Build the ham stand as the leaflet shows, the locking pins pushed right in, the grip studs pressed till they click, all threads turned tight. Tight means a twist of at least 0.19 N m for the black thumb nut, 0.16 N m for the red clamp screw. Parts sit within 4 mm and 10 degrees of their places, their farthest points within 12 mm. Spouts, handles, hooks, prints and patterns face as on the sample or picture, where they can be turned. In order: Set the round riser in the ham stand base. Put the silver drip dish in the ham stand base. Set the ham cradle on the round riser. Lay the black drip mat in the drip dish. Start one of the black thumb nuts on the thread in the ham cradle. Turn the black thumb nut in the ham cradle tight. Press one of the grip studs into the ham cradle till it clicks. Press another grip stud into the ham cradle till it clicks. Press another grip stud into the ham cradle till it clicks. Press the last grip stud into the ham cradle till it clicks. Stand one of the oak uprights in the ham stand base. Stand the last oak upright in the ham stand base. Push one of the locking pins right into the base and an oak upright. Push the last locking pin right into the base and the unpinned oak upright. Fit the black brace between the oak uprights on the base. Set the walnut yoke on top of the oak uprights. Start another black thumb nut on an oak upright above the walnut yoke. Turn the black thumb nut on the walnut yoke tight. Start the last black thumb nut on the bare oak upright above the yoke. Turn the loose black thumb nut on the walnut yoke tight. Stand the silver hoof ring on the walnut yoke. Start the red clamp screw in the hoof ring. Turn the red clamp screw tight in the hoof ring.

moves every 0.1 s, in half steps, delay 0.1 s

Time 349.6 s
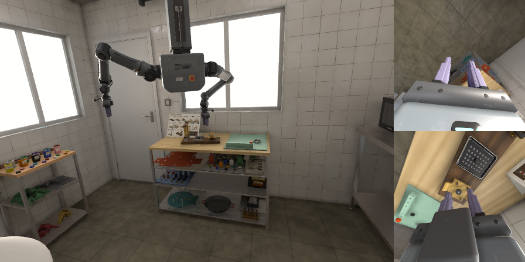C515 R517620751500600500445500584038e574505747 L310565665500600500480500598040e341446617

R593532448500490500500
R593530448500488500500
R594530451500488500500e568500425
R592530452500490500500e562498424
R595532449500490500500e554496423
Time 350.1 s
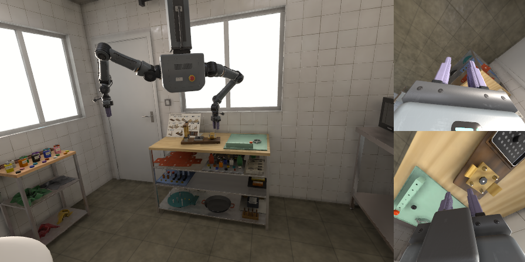C515 R542628737500600500437500578038e593505730 L310566665500600500480500598040e341446617

R594532451500488500500e545490432
R595532449500488500500e538488438
R592530450502490501500e532486442
R592530450500490500500e526486451
R592530450500488500500
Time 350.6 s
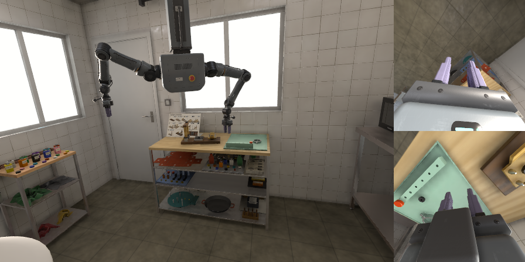C515 R568637723500600500430500571038e605502712 L310566665500600500480500598040e341446617

R592530450500488500500
R595530449500490500500
R594532451500490500500
R592532450500488500500
R583530454502490501500e502514486
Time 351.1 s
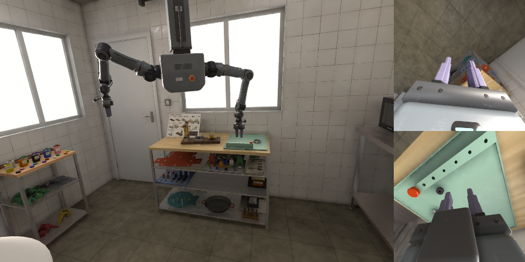C515 R594645710500600500422500563038e608501705 L310566665500600500480500598040e341446617

R573530460502492501500e499520489
R551530472500494500500
R523528490
R507518498
hold
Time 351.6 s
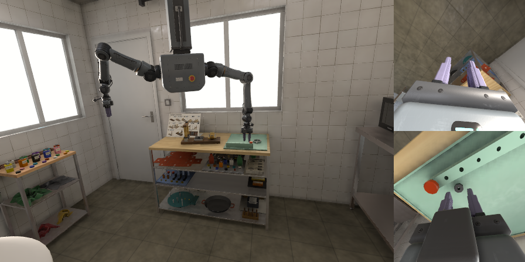C515 R608653702500600500419500558038e607507704 L310565665500600500480500598040e341446617

hold
hold
R500512500
R500524500
R498536499
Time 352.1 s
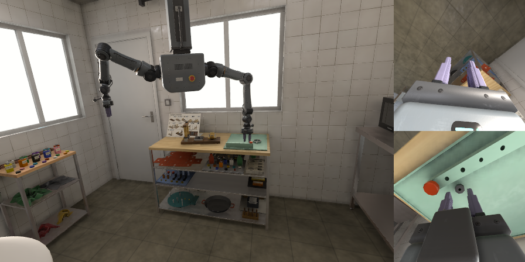C515 R608655702500600500419500558038e606509704 L310566665500600500480500598040e341446617

R500540500
R500536500501498498500
R502524501
R502512501
hold
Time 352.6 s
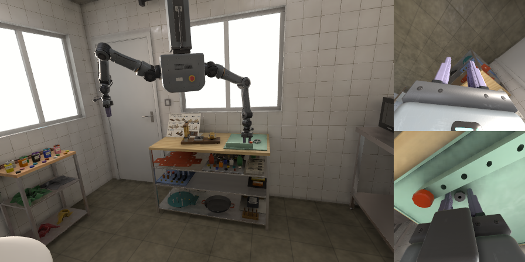C515 R608664702501600500418500558038e602518706 L310565665500600500480500598040e341446617

hold
R500500500500500500462
hold
hold
hold
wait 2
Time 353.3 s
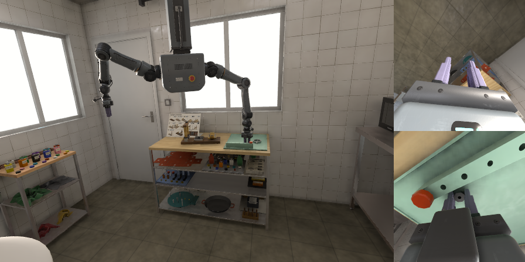C515 R608664702501600500418500558025e602519706 L310566665500600500480500598040e341446617

hold
hold
R500478500
R498454501
R493434504500494500500
R477424508499486502500
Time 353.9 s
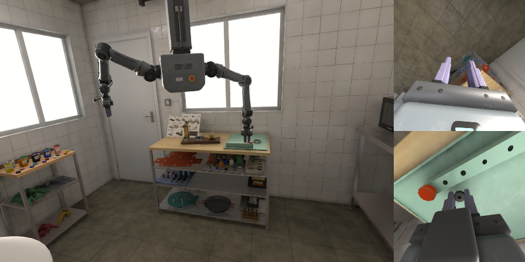C515 R608657702501600500418500557025e604514705 L310566665500600500480500598040e341446617

R447428519499470502500
R417442529498454499500
R397454534498442499500
R391462537500438500500
R388464538499436502500
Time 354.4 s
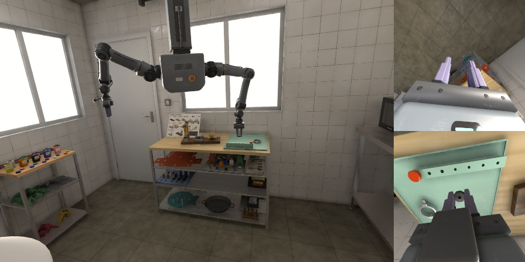C515 R588640709501600500402501522025e609498701 L310566665500600500480500598040e341446617

R386466539499434502500
R388468540500434500500
R388468538500436500500e477524548
R388466538498436499500
R388466540498436499500
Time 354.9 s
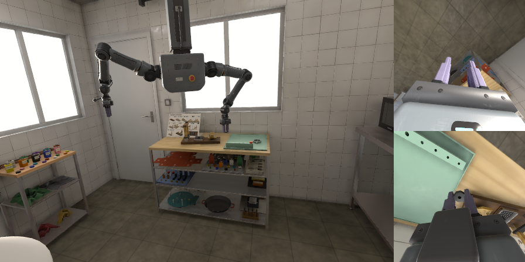C515 R557631720500600500408500461025e606502709 L310565665500600500480500598040e341446617

R386468538500436500500
R388466538500436500500
R388466538500436500500
R388466540498436499500e417524592
R388468538498436499500e406514593
